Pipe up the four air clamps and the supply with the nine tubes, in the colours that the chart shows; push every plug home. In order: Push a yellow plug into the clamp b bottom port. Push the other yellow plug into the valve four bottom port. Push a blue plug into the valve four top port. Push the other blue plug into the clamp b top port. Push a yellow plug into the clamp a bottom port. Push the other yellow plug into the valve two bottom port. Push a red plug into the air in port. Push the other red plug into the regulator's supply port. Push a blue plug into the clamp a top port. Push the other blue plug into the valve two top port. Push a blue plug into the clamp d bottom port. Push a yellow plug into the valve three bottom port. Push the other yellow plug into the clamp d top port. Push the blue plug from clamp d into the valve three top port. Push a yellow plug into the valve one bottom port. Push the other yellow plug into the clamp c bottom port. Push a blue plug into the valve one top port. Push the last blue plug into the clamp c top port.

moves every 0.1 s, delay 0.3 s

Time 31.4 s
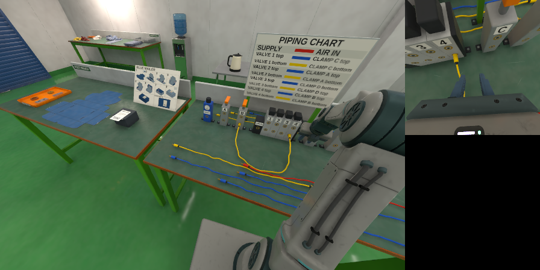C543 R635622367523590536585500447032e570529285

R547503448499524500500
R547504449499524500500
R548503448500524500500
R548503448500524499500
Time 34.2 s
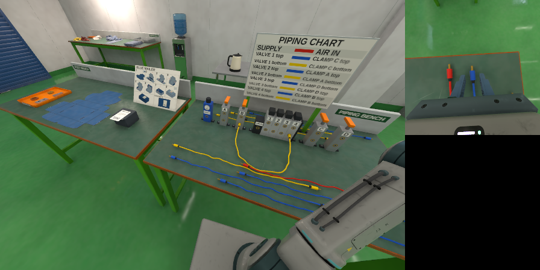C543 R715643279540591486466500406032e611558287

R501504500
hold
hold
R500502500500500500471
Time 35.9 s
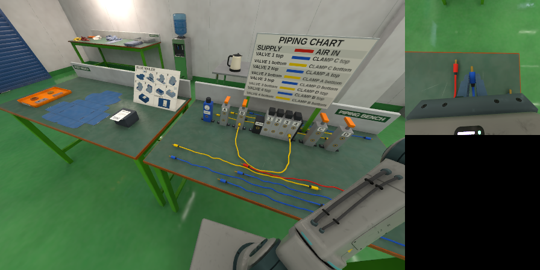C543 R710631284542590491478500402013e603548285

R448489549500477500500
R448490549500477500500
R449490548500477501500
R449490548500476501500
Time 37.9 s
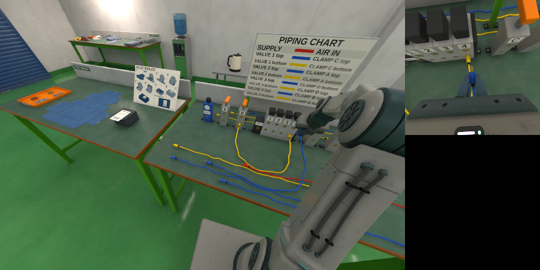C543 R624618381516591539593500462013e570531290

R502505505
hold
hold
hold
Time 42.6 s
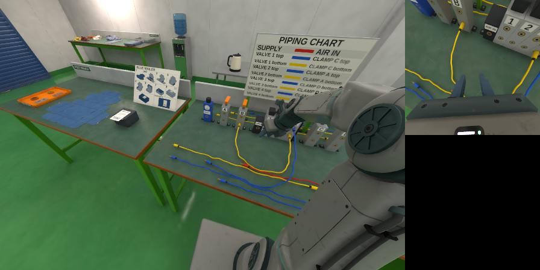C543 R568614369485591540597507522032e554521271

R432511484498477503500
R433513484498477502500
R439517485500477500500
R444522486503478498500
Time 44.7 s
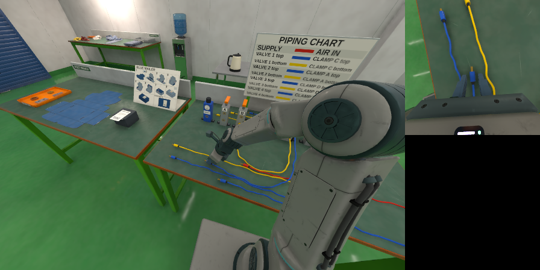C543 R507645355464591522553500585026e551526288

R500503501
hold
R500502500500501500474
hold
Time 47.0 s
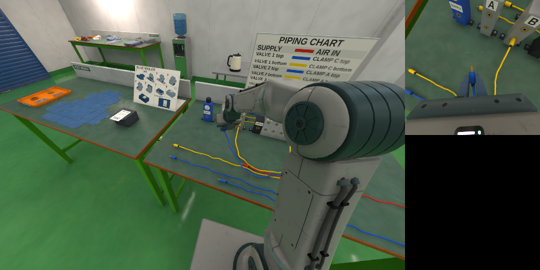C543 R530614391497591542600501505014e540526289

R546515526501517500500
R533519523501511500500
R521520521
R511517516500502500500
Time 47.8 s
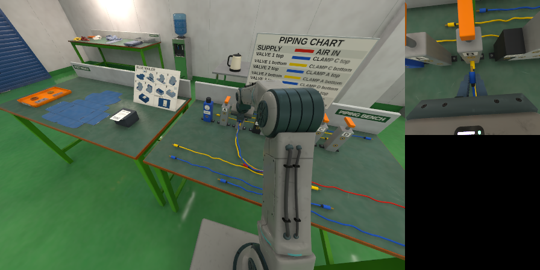C543 R556622413515591539593500463014e541538308

hold
hold
R500499500
R501498502
R502497505
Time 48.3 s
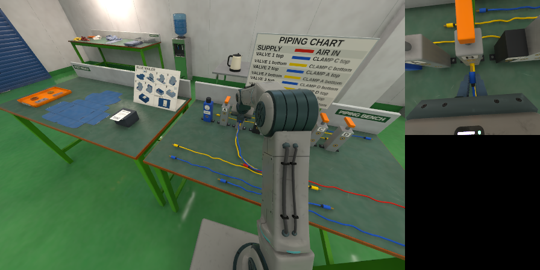C543 R556623414515591539593500463014e541538309

R502497505
R502499505
R502501505
R503502506
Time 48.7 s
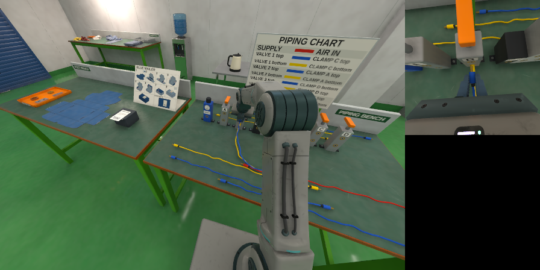C543 R557622415515591539593500463014e541539310

R503502506
R502500506
R502500505
R502500507
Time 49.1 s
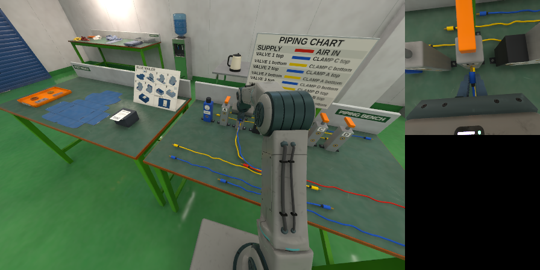C543 R558623417515591539593500463014e542541312

R503500508
R503500508
R503500509
R504500510
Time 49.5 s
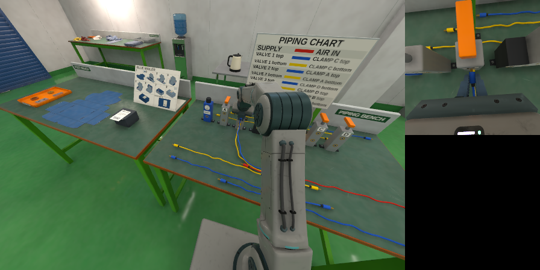C543 R558622419515591538593500463014e542542314

R504500512
R504500511
R505500513
R501501502500500500500
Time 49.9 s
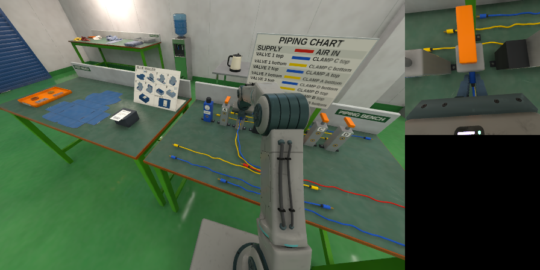C543 R559622421515591537593500463014e543543316

R501501502502500500500
hold
hold
hold
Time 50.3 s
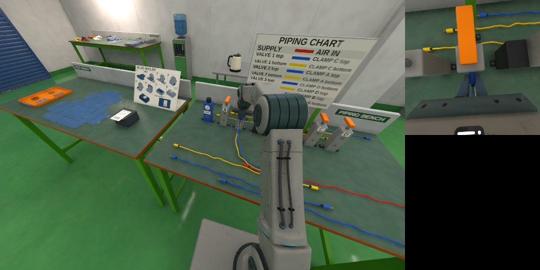C543 R559622420515592537593500463014e543543315

hold
R501500501502500499518
R500499499
R498493494
R495484490500499500500
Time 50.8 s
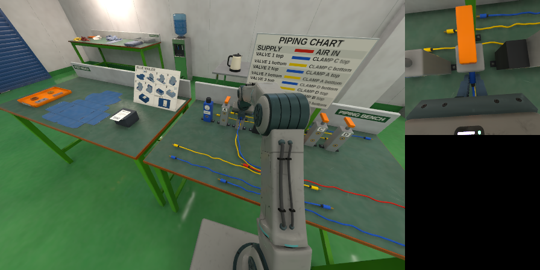C543 R559622420515591538593500463028e543543314

R486475483500497500500
R474471477500494500500
R458472473500488500500
R446479472500482500500
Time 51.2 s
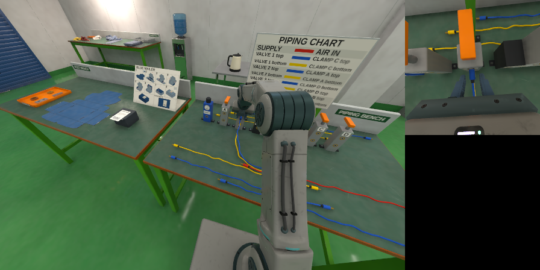C543 R556617416515591539593500464032e542539309

R436490474500477500500
R433498476500473500500
R430505479499469500500
R429508481499467500500
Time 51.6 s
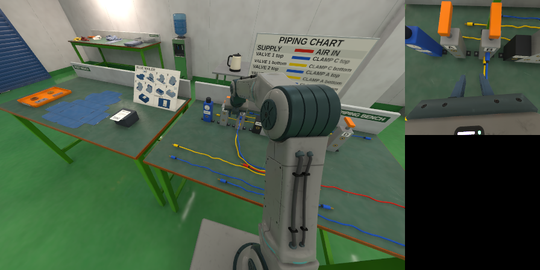C543 R537609406506590542599500486032e539531297

R428510482499466500500
R428510482500466501500
R429511482500466501500
R431513482500467501500
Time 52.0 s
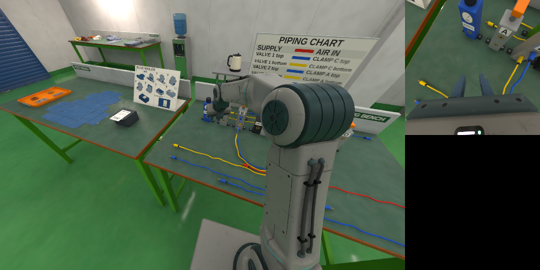C543 R508611398488591540595499530032e537529295

R436519484500468501500
R443528485500470501500
R450535487500472501500
R456537488500475500500
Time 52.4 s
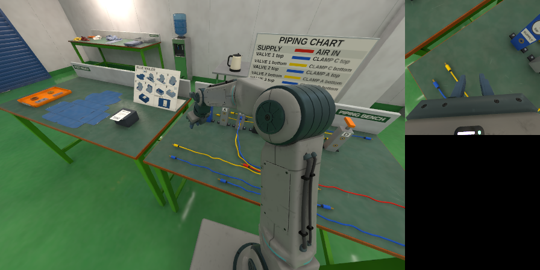C543 R481617391471591531572500569032e535533301

R467530492500480500500
R477522494500486501500
R488511497500493501500
hold
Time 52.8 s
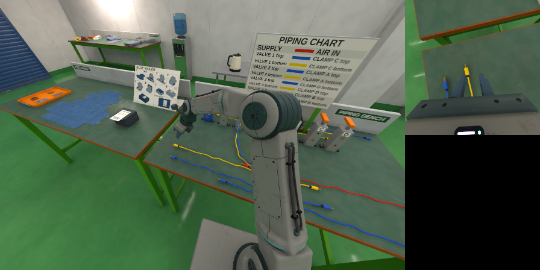C543 R463631387463591518544500590032e533541312

hold
hold
hold
R501510498500499500500
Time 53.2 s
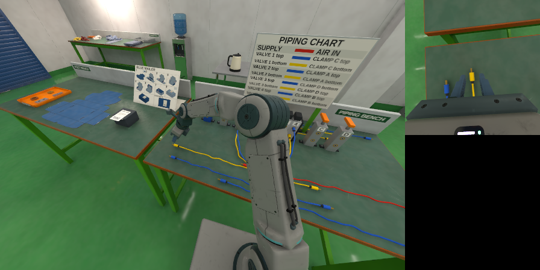C543 R460634386461591516538500592032e532544314

R501520497
R501529497
R500529498
R500522499
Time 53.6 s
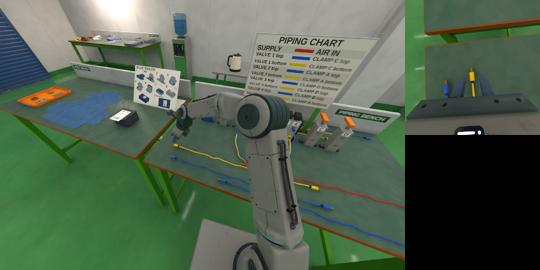C543 R460637386461591516537500593032e532545315

R499513500
R499507500
R499505500
R500503500
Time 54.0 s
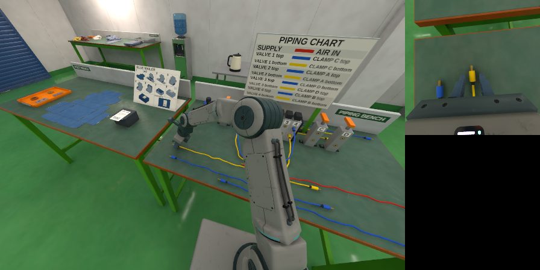C543 R460646385461591516537500593032e531548319

R500501500
hold
R500501500500500500468
hold
hold
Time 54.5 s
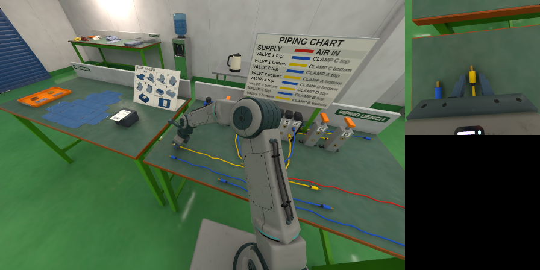C543 R459647385461591516538500593032e531548319

hold
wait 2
R502491501500503500500
R506479503500506500500
R513461506500512500500
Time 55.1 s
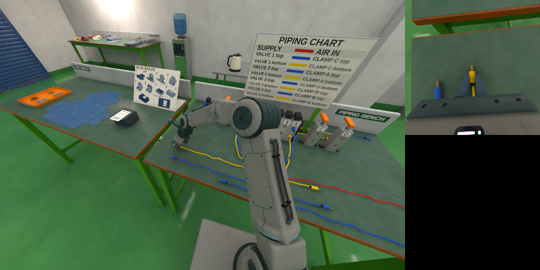C543 R459647385461591516538500593013e531548319

R520453509500518500500
R529459514500525500500
R537473518500530500500
R545487522499533500500
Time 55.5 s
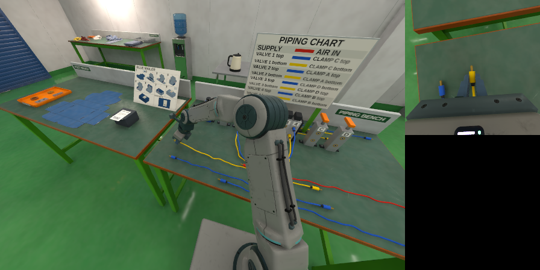C543 R464635387464590522551500586013e532541312

R549493524499536499500
R551496525500537499500
R551497525500537499500
R552497525500537499500
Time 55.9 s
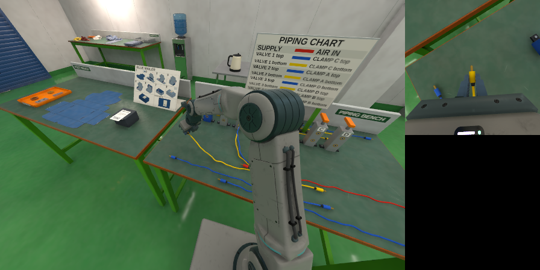C543 R481627395476591535583501555013e530536304

R553498525500537500500
R554502525500535499500
R556506526500531499500
R555511527500526499500
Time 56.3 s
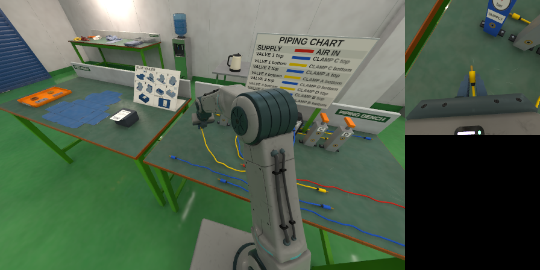C543 R501626405497591542600500507013e525537304

R552514527501521500500
R539517525501514500500
R525519522500508500500
R513517517
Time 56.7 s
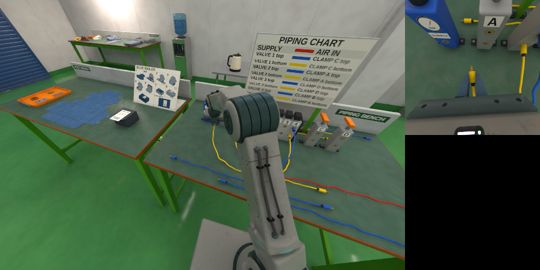C543 R523629416513591540595500470013e524543311

R507513512
R503506506
hold
hold
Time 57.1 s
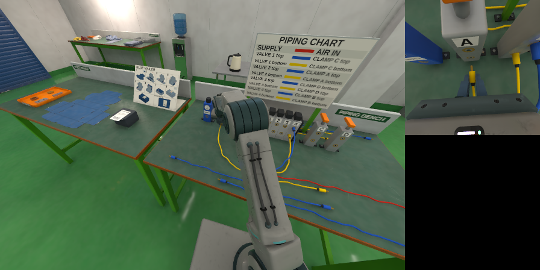C543 R530636423516591539593500463013e525550319

hold
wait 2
R499499499
hold
hold
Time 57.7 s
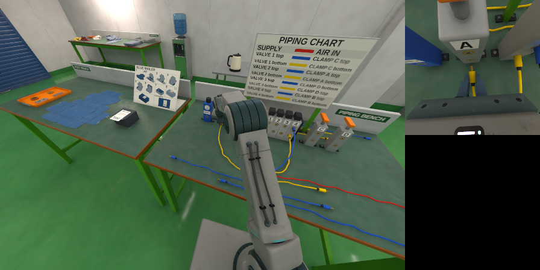C543 R531636423516591539593500463013e525550319

hold
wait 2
R501500502
R502499504
R503498505
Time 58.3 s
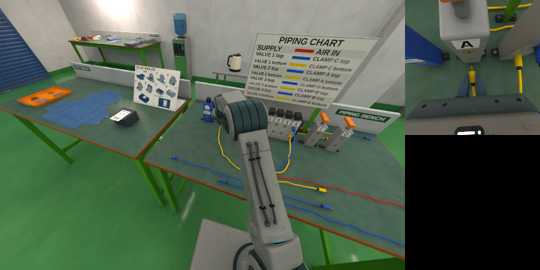C543 R530636423516591539593500463013e525550319

R502498505
R502500505
R502502506
R503502506
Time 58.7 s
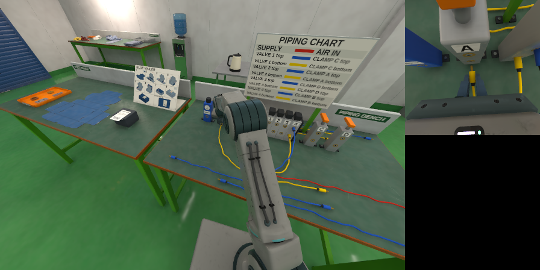C543 R531636425516591539593500463013e525551320

R503501505
R503500506
R503500506
R503500507
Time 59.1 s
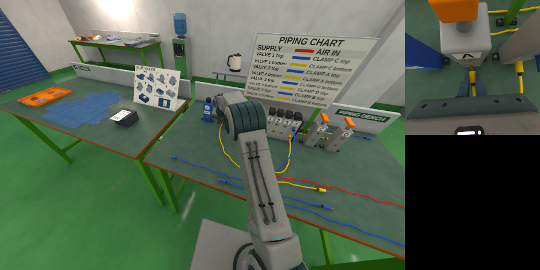C543 R532637427516591539593500463013e526553322

R503500508501500500500
R503500508
R504500509
R504500510
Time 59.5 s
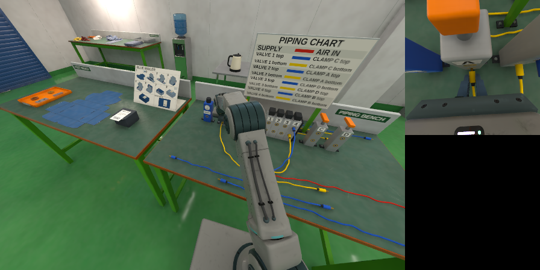C543 R533636429516591538593500463013e527555324

R505500511
R505500511
R505500513
R501501502500500500500
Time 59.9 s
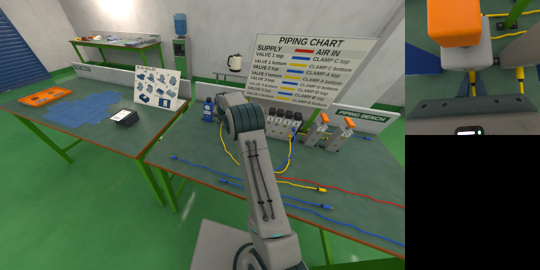C543 R533636430515591538593500463013e527556325

R501501502502500500500
hold
R502501502502500499500
hold
